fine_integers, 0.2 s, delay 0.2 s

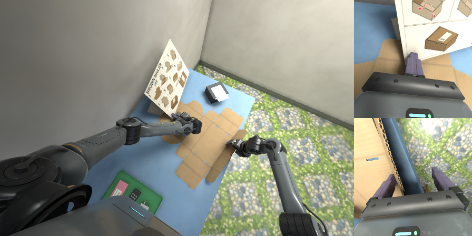R 501 -226 809, 3 10 -99, -18 -98 -11, 94. L 502 217 832, 19 79 -58, 97 -23 0, 0. Base. Camera 210 28 1673, 32 18 -93, 49 -87 0
50148,-22597,80937,-30224,2796,-318,9400,50160,21733,83175,-18615,-14749,-9701,0,0,0,0

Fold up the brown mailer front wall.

48526,-25512,79281,-31394,3176,-6,9400,49859,24517,82254,-18269,-14726,-9712,21,-3,1,0
